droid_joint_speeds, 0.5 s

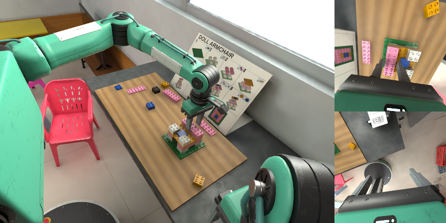R joints 114 69 -90 122 -71 104 -125, 443 -335 268, 0 0 -100, 0 -100 0, 110. L joints 95 24 -98 90 94 -84 -15, 622 69 97, 1 0 -100, -98 -18 -1, 39. Torso joints 606. Base. Camera 288 -346 642, 34 64 -69, 92 -39 8

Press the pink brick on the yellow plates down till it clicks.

[0.00, 0.00, 0.00, 0.00, 0.00, 0.00, 0.00, 0.00, 0.01, 0.00, 0.01, 0.00, 0.01, -0.01, 0.02, 0.89, 0.000, 0.000, 0.000, 0.000]
